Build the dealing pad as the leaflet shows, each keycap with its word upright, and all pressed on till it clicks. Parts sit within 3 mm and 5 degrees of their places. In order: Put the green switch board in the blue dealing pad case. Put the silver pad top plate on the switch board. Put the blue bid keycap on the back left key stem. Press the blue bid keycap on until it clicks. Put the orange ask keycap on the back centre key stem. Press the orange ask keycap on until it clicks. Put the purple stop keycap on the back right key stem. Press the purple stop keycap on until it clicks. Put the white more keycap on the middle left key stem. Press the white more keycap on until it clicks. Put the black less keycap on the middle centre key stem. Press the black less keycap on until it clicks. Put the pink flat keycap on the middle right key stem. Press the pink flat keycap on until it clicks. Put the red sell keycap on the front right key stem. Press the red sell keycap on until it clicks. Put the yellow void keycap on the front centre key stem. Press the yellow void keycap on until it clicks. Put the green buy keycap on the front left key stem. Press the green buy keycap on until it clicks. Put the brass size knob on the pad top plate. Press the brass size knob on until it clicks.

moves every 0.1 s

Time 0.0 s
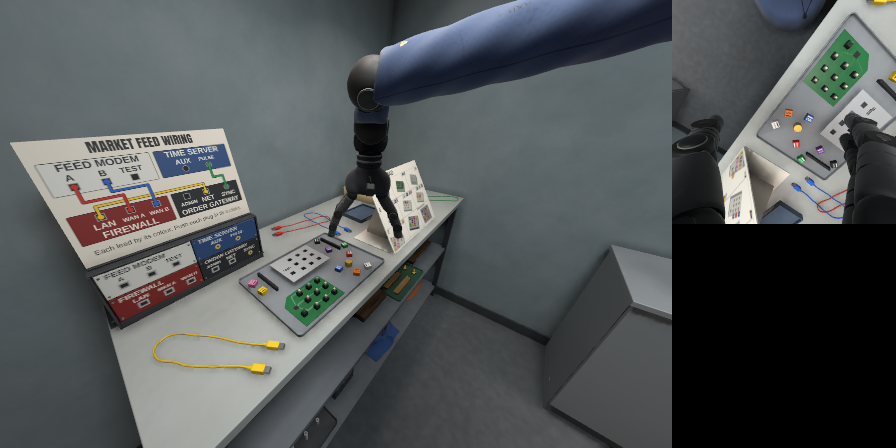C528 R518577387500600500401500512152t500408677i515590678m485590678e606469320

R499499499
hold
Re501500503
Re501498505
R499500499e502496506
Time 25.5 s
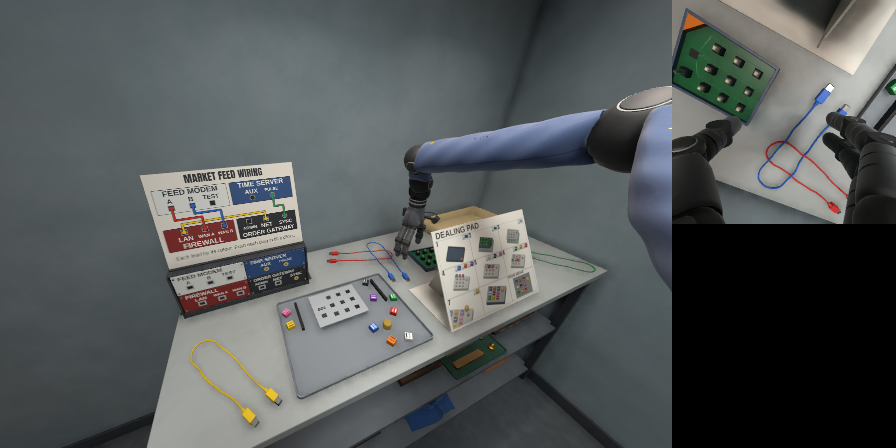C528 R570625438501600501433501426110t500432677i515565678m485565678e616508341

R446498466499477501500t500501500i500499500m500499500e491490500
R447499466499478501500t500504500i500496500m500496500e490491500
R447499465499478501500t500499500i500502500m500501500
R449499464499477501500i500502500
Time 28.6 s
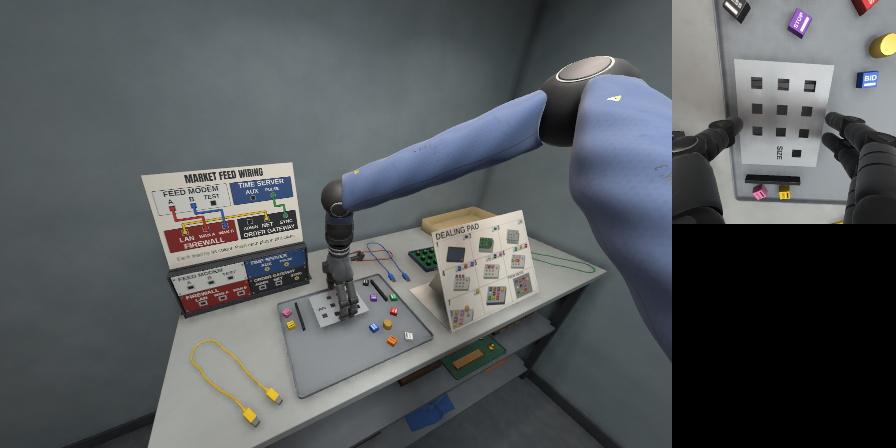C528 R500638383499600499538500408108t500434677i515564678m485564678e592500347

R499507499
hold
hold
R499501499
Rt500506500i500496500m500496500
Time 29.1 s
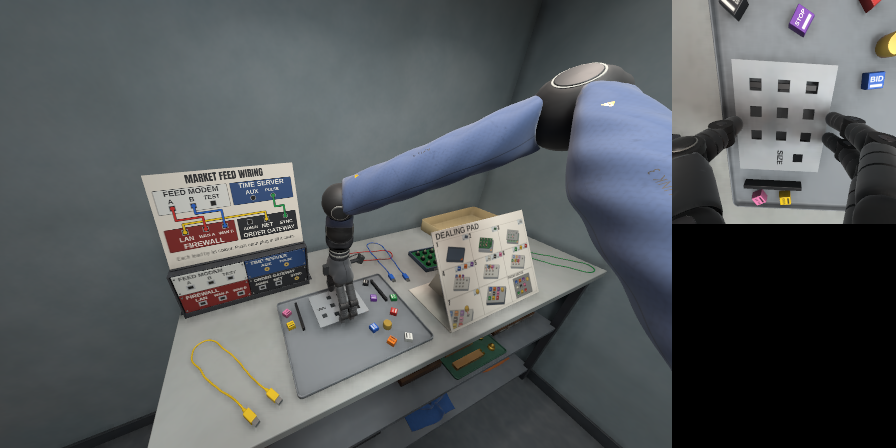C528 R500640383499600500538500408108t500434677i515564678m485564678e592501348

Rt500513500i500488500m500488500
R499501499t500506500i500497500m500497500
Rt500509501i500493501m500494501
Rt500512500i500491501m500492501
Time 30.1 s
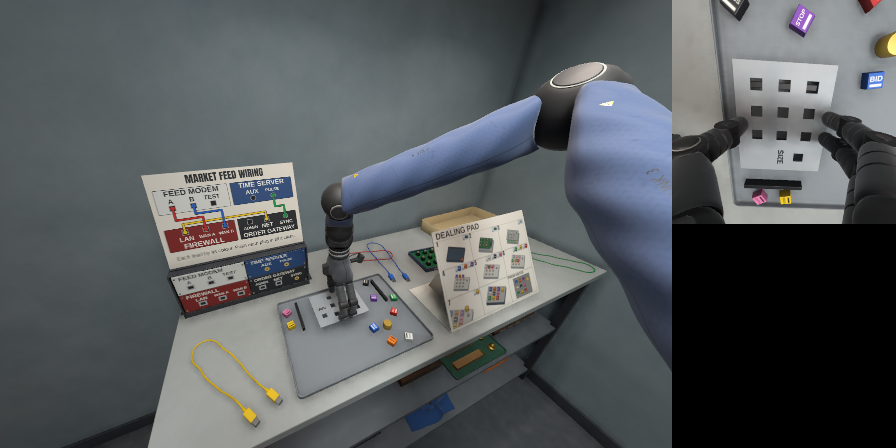C528 R500640383499600499538499408096t500441677i515559678m485559678e591501348

R500488500
R502474503501503500500
R509462513501513500500e512482487
R518462523501522500500
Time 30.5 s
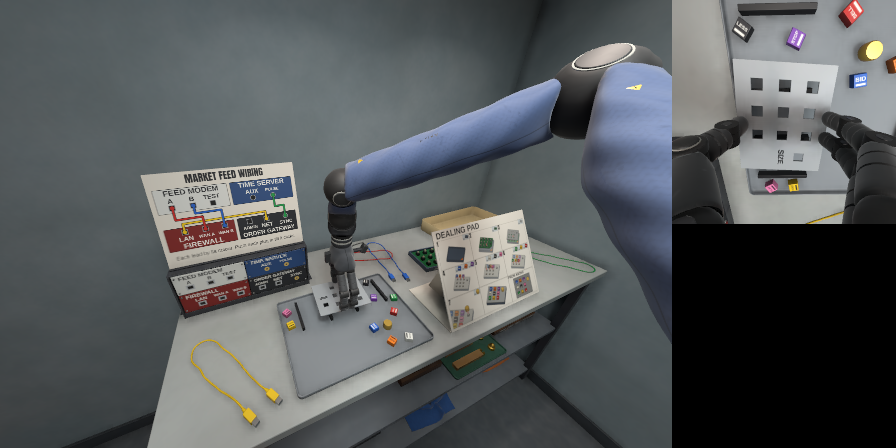C528 R503629387499600500527500404096t500441677i515559678m485559679e594496344

R524473533500529500500
R527488539500534500500
R528497540499535499500
R528499539500535499500e507514505
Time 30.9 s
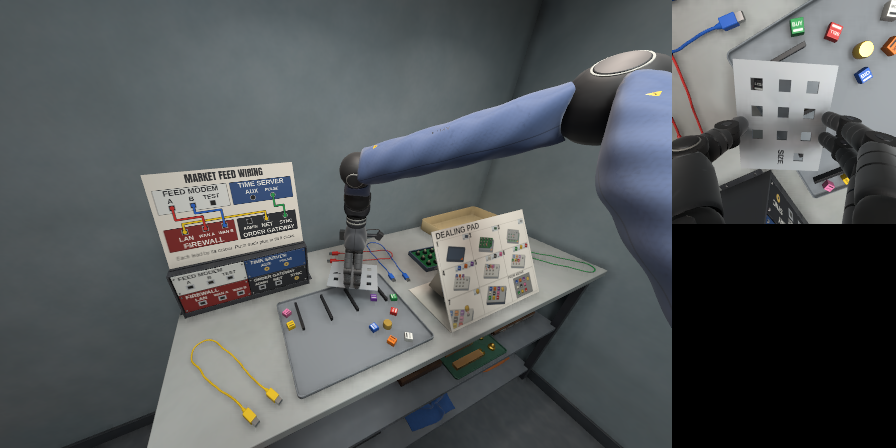C528 R514624403499600499480499402096t500441677i515559678m485559679e600498343

R528498538500535499500e506514505
R530498536500535499500e507515505
R531499535500535499500
R533499533501535499500
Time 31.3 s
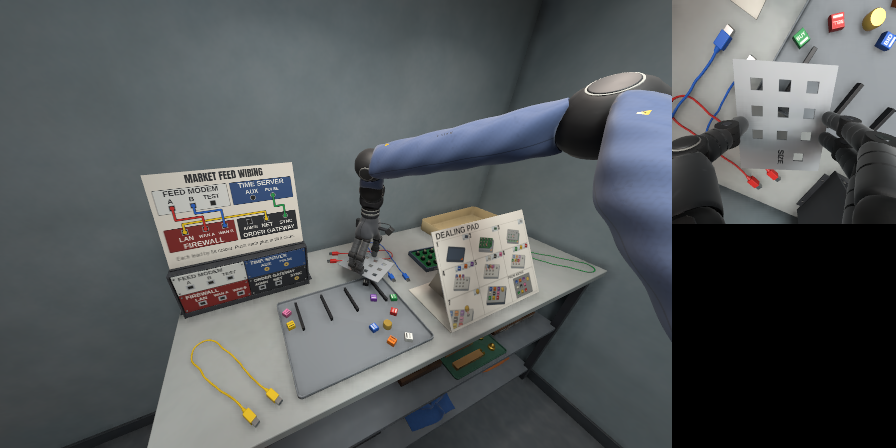C528 R526625417499600498439498421096t500441677i515559678m485559679e603504345

R533499532501534499500
R535499529500535499500
R535498527500535500500e508515503
R536498525501534500500e508512502
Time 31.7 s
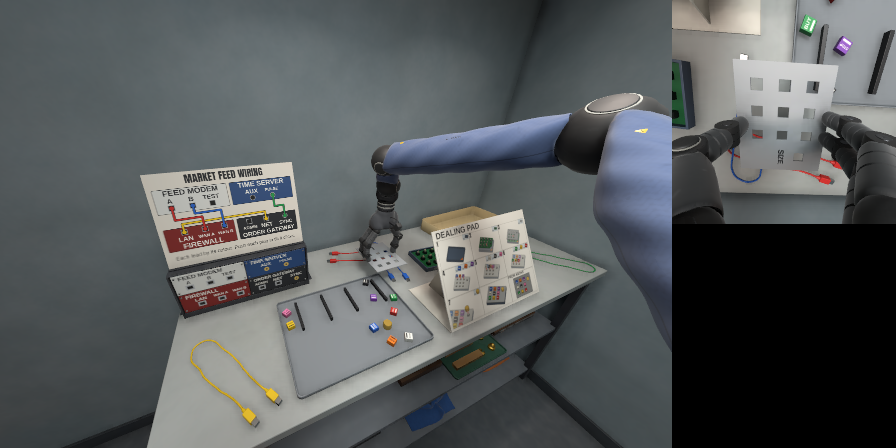C528 R543625431498600498406498467096t500441677i515559678m485559679e608511346

R538499523501534499500e504504500
R540499521500535499500e505504499
R542497518500535499500e510509499
R544498516501534500500e515514499
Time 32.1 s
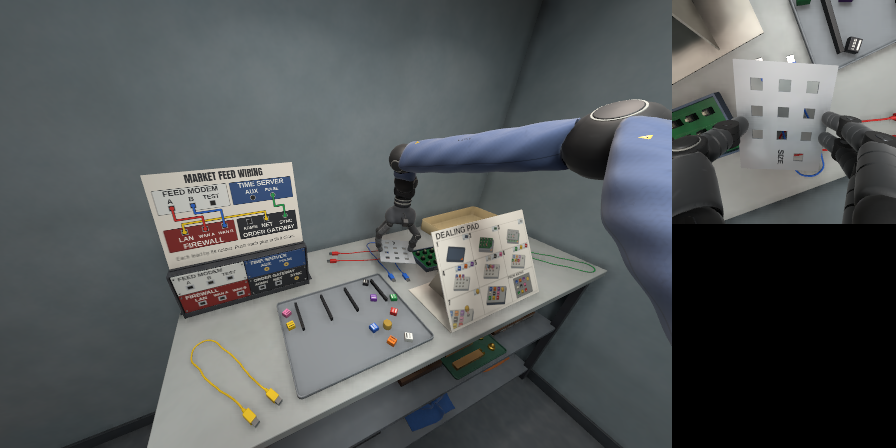C528 R558625439498600499401498511096t500441677i515559678m485559679e611513345

R546499513501534499500e516514498
R546499511500535499500e511506496
R546498510500535500500e510505497
R546497510501534500500e512510498
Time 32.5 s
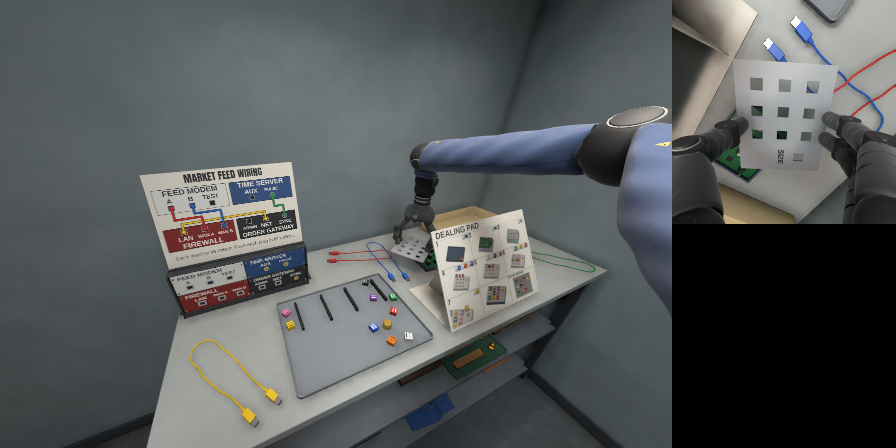C528 R577625445497600500418498558096t500441677i515559678m485559679e617515343

R548498509501535499500e514515498
R547501508500534499500e511517500
R543507508500531499500e507517502
R537513507500527499500e502513503
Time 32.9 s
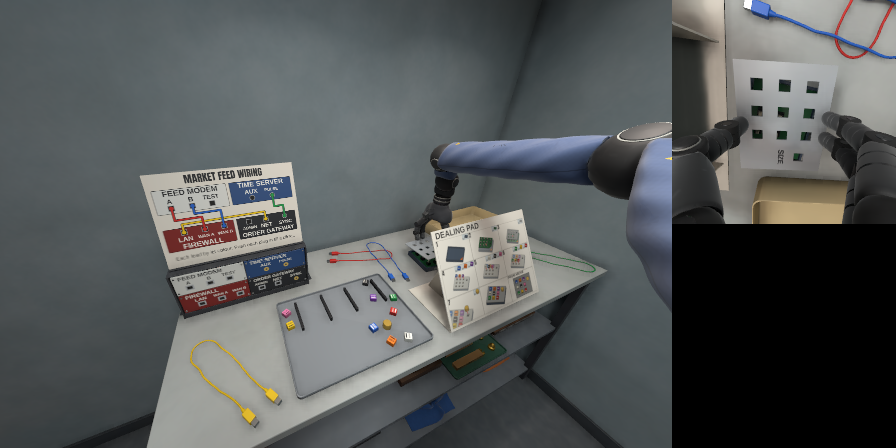C528 R599627449498600501460498592096t500441677i515559678m485559679e623520342

R522518504501517499500e500511504
R508517501501507499500
R500510499
hold
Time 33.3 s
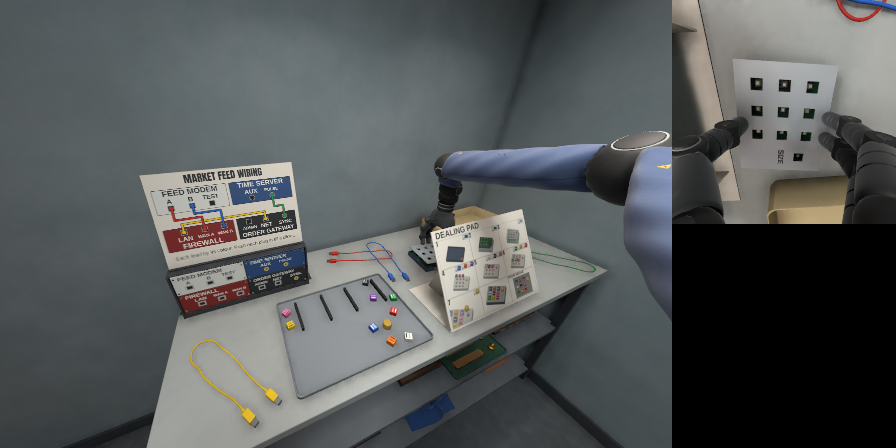C528 R603634450499600501470498595096t500441677i515559678m485559679e624523342

hold
hold
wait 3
R498497499
hold
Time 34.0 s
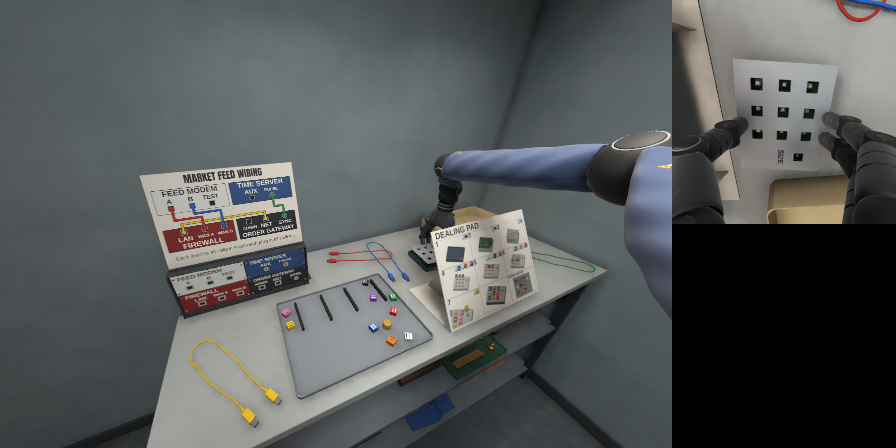C528 R603634450499600501470498595096t500441677i515559678m485559679e624523342

hold
hold
R498503498
R498507497
R498506497501500500500
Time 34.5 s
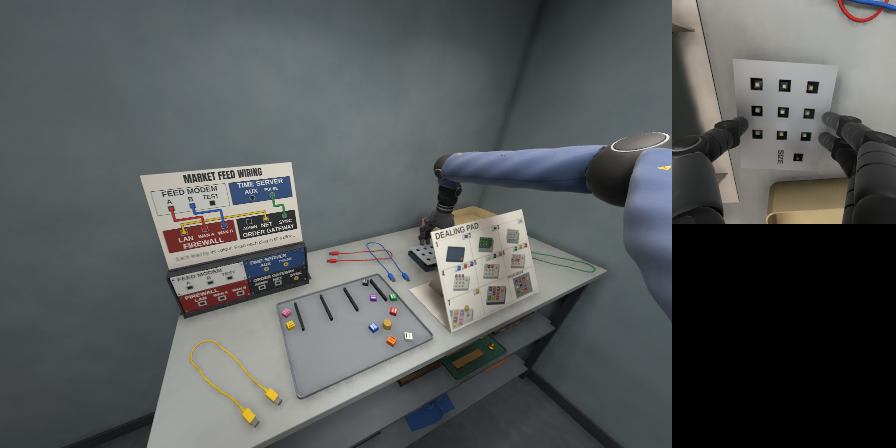C528 R603635450499600501470498595096t500441677i515559678m485559679e625524342

hold
hold
R499497499
hold
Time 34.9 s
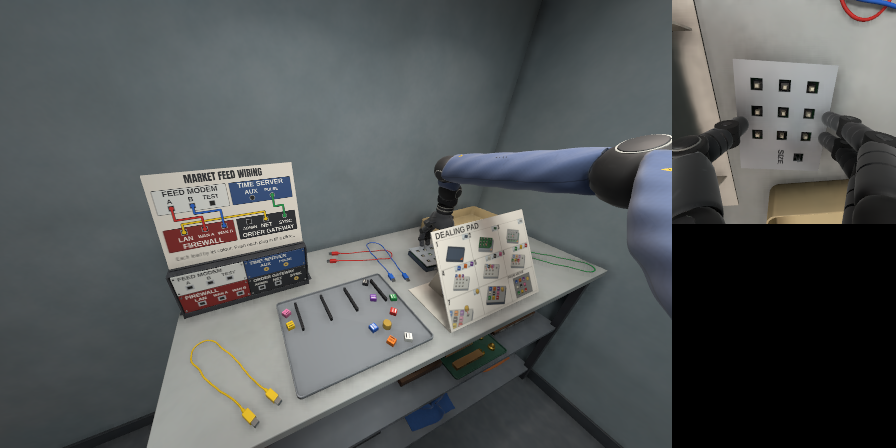C528 R602636450499600502470497595096t500441677i515559678m485559679e626525341

hold
R500499500500500499500
R501499500
R500499499
R500499499
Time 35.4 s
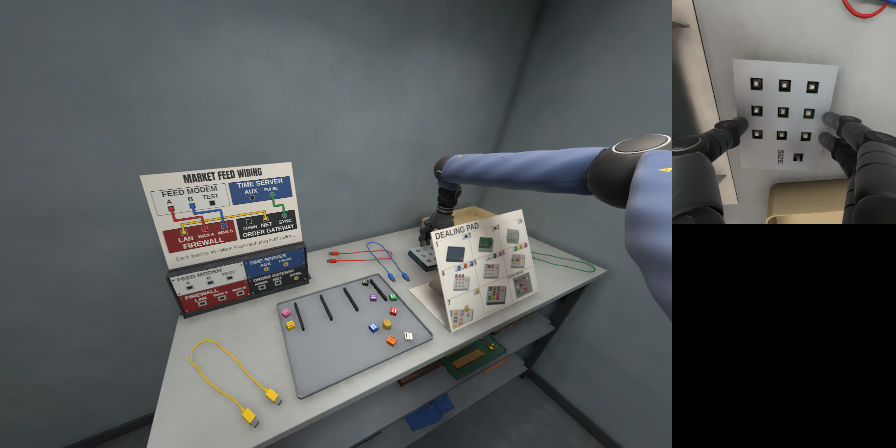C528 R603636450499600502470498595096t500441677i515559678m485559679e625525342

R499501499
R499502499
R499503499
R499503499
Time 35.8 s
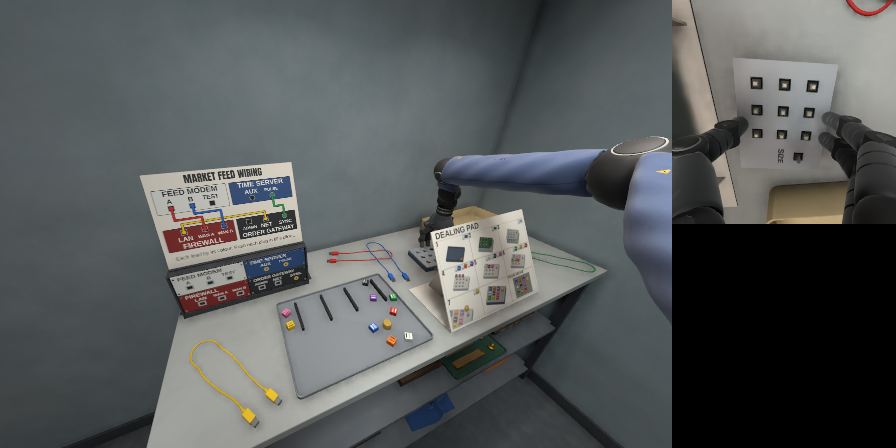C528 R603638450499600502470498595096t500441677i515559678m485559679e625526342

R499505499
R499508499500500500500
R499510499
R499511499
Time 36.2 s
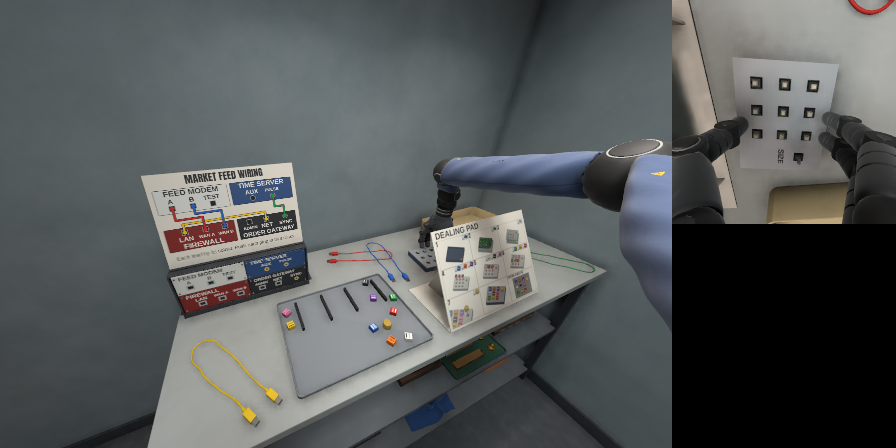C528 R603638451499600502470498595096t500441677i515559678m485559679e625527343

hold
hold
R499506498
R499502498
R499499498
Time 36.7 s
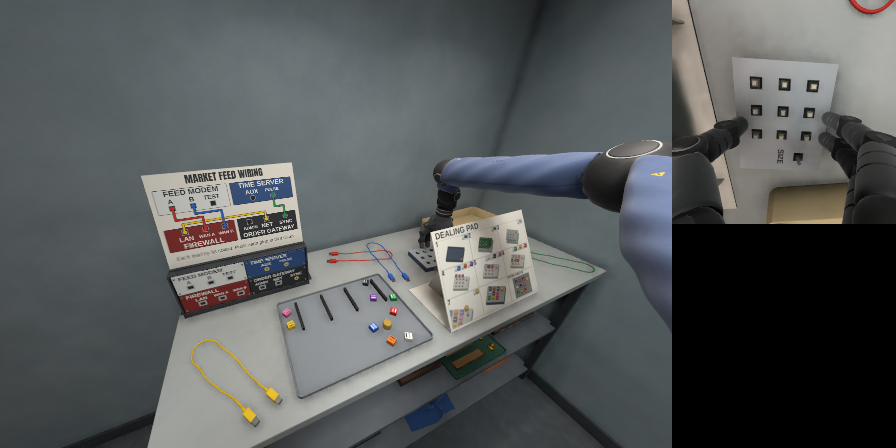C528 R603639451499600502470498595096t500441677i515559678m485559678e625527343

R499497498
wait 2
Rt500508500i500494500m500494500
Rt500502500i500498500m500498500
Rt500495500i500503500m500503500
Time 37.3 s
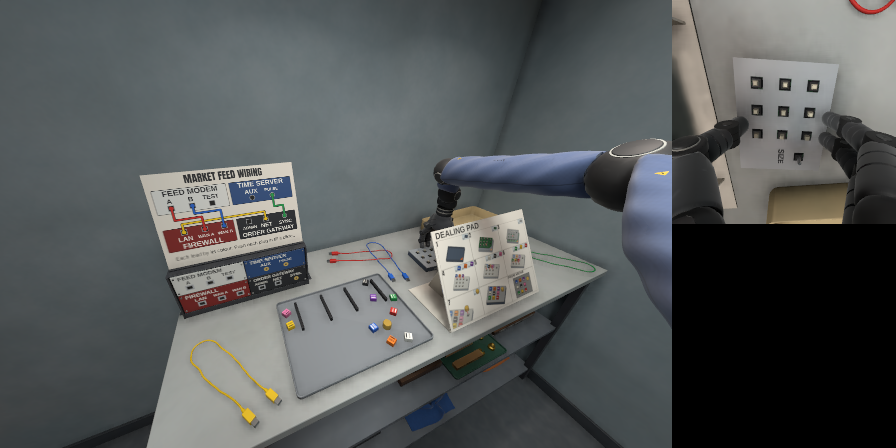C528 R603638450499600502470498595096t500441677i515560678m485560679e625526342

Rt500493500i500505500m500505500
Rt500492500
Rt500493500
hold
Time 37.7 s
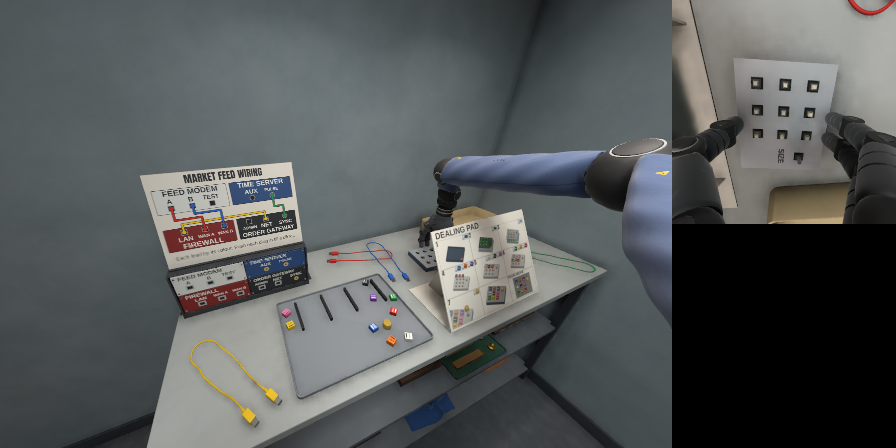C528 R603638450499600502470498595108t500434677i515564679m485564679e625526342

hold
R499497499
R499494499t500499499
R499489499t500501500
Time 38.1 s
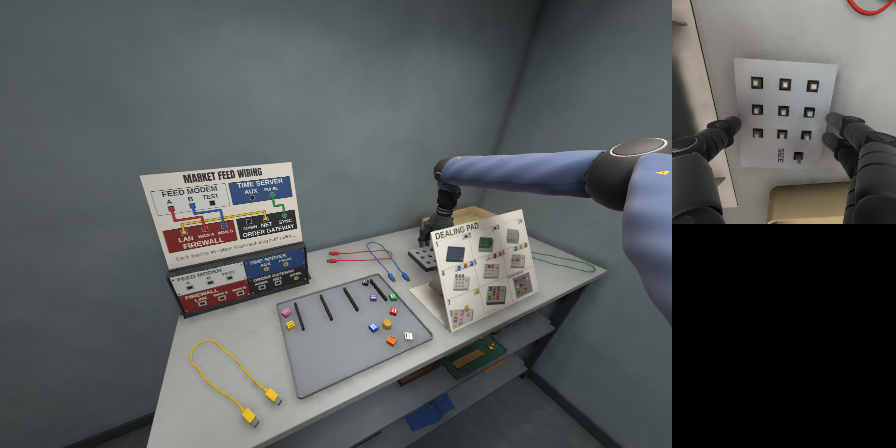C528 R603638450499600502470498595110t500432677i515564678m485564679e625526342

R499485499t500502500e493493502
R498486499e492494503
Re494500504
R499497499t500501500
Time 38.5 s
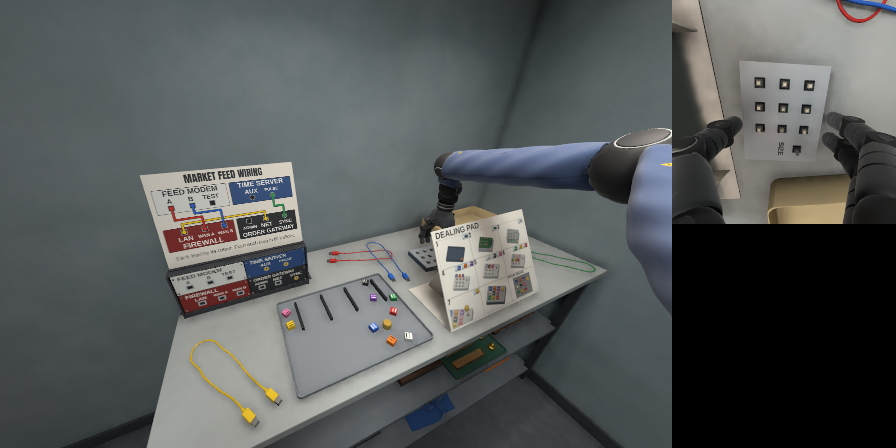C528 R603633450499600502470498595109t500433677i515564678m485564679e625523342

hold
hold
R493486497500497500500t500508500i500493499m500493499
R484475494500491500500t500512500i500489499m500489499
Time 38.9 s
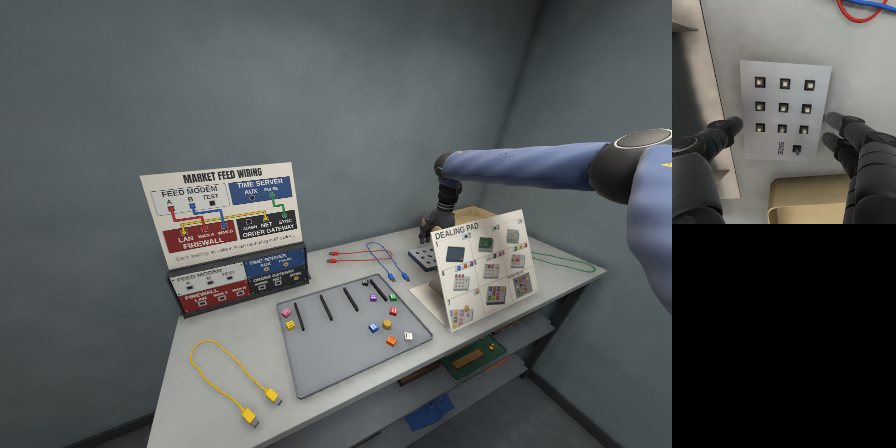C528 R602632450499600502468498595106t500435677i515563678m485563678e624522341

R464477489500480500500t500511500i500489500m500489500
R448490483499470500500t500507500i500487500m500488500
R439498480499465500500t500504500i500487500m500488500e483487504
R438500479499464500500t500504500i500488500m500488500e481486504
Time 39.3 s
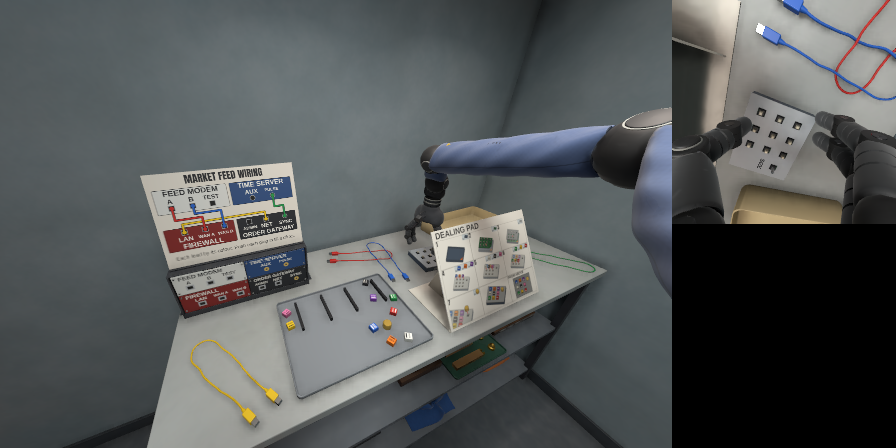C528 R584626444499600501435498576080t500446677i515548678m485549678e621514341

R440498478500464500500t500506500i500488500m500488500e481487505
R442498476499464500500t500511500i500488500m500488500e482488504
R447498472499464501500t500512500i500488500m500488500e484486502
R450499469499464501500t500512500i500488500m500488500
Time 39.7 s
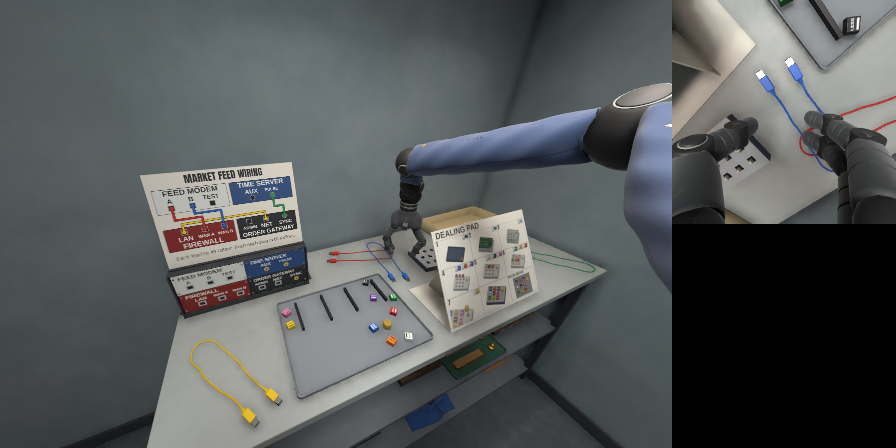C528 R560626434499600500406499533056t500456677i515534678m485535678e614507341

R454499465499464501500t500512500i500490500m500489500
R458499462500464500500t500512500i500495500m500495500
R463499457500464500500t500512500i500496500m500496500e494485495
R467498453499463501500t500502499i500497499m500497499e497484493
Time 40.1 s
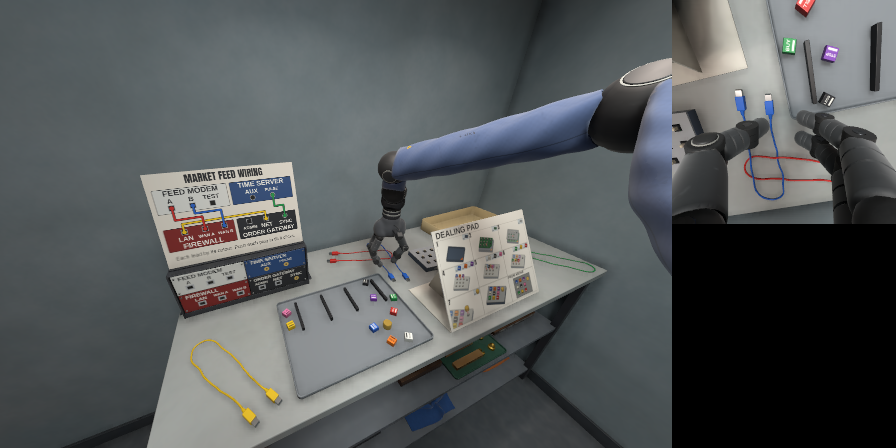C528 R543627418500600500402500481032t500471677i515525678m485526678e611500339

R472498448499463501500t500502500i500498500m500498500e501483490
R477498445500464501500t500502500e504483488
R482499440500464500500t500506499i500497499m500497499e507484487
R485499437499464500500t500501500i500500501m500499500e509485486
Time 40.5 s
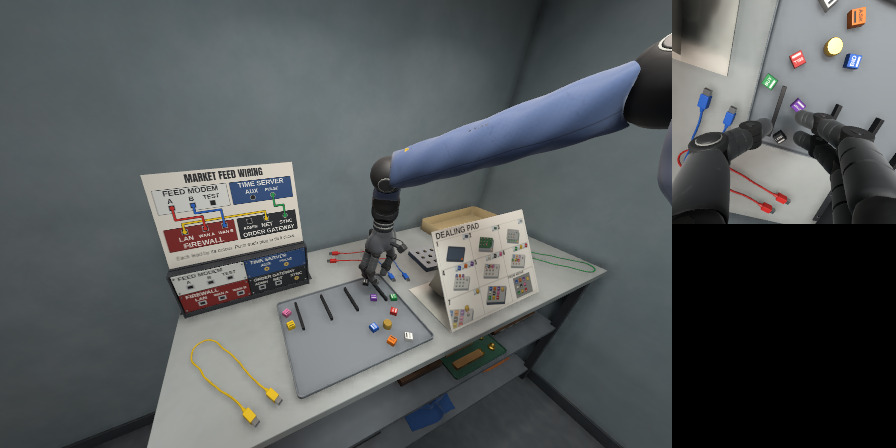C528 R533626396500600500425500434027t500474676i515523678m485523678e612491334

R486500436499464501500t500502500i500498500m500498500e509486486
R487501438499465501500t500500501i500501501m500501501e507488488
R489510447499470500500i500501500e504496496
R491520459499477500500e500506504
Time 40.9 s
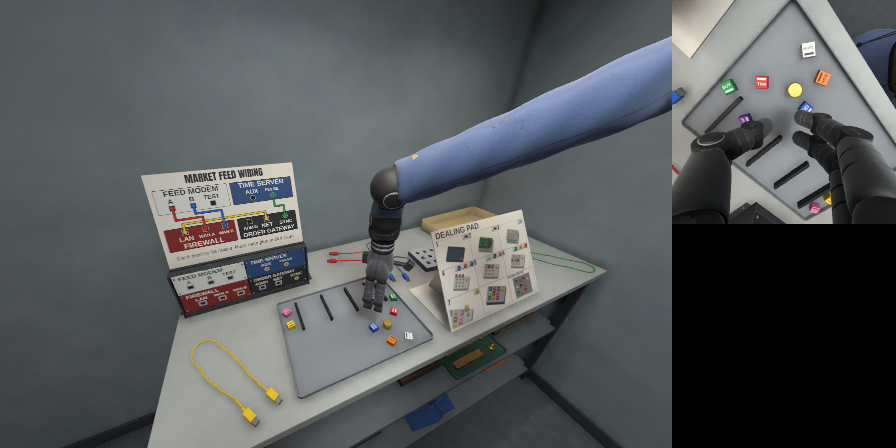C528 R528627373500600500461500408025t500475677i515522678m485523678e614485330

R494525476499486501500m500501500e499513509
R497521491
R499512498
hold
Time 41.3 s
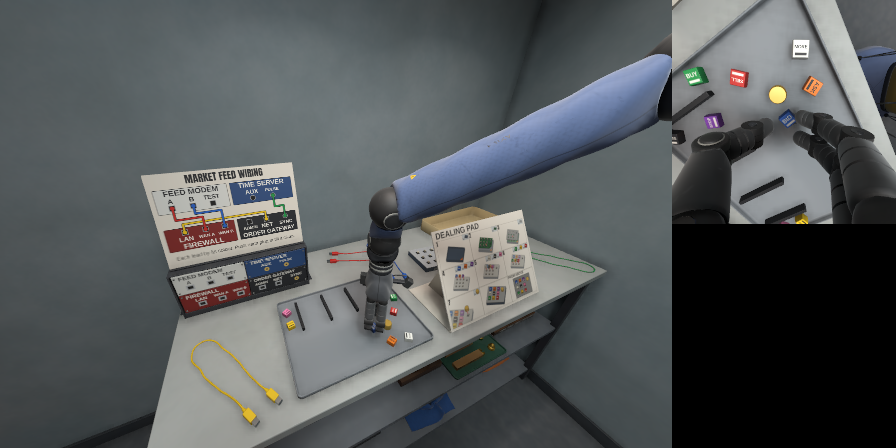C528 R527637364499600500477499403026t500475677i515524678m485524678e613490332

hold
hold
hold
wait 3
R500499499
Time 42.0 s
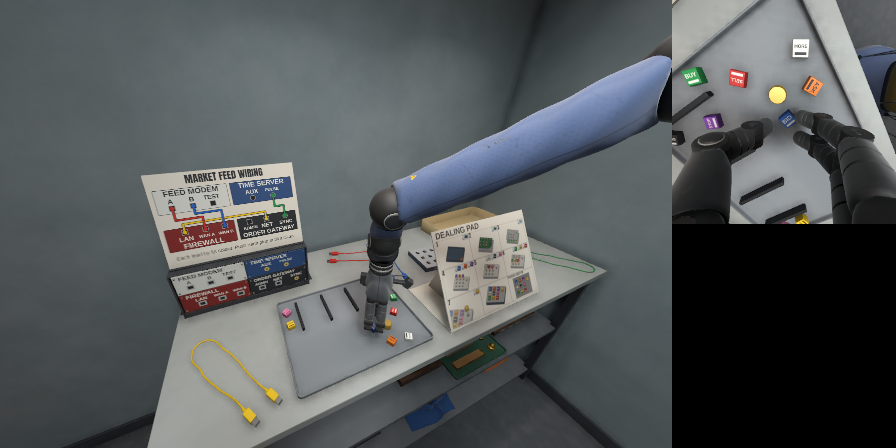C528 R527637365499600499477499403026t500475677i515524678m485524678e613490333

hold
hold
hold
R498506499
R498512499
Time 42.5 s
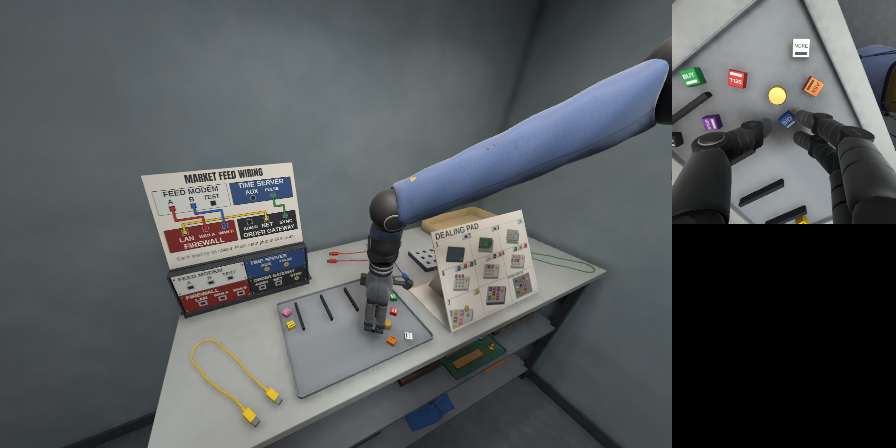C528 R527639365499600499477499403026t500475677i515524678m485524678e613490333

R499515499
R499513499500499500500
R499508498
R499502498
